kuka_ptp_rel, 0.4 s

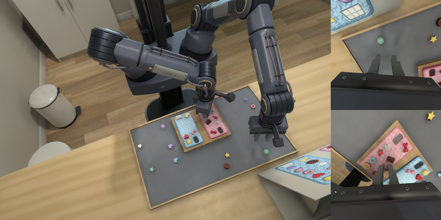R joints -12 51 31 93 -46 63 13, 437 33 83, 0 0 -100, 79 -61 0, 12. L joints -7 54 -5 67 -18 62 -11, 602 179 57, 0 0 -100, -39 -92 0, 28. Torso joints 496. Base. Camera 880 -155 846, -57 5 -82, 31 94 -16

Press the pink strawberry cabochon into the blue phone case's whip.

R: PTP_REL {A1 13.55, A2 -3.70, A3 8.11, A4 7.09, A5 -5.52, A6 1.63, A7 -42.28}
R: GRIP(10.2)
L: PTP_REL {A1 -7.52, A2 4.69, A3 0.47, A4 -3.48, A5 0.53, A6 1.50, A7 7.74}
